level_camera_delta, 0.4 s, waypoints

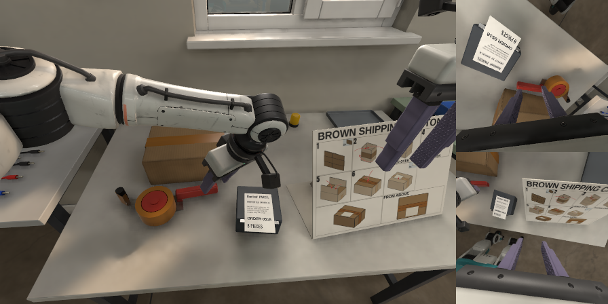R 280 237 237, 0 100 -1, 99 0 10, 50. L -33 421 339, -36 91 23, -75 -13 -65, 52. Base. Head 0 43. Camera 574, 0 68 73, 100 0 0

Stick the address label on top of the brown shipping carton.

R500500501501500500500 L520485480496557501504 B500500500 E497500
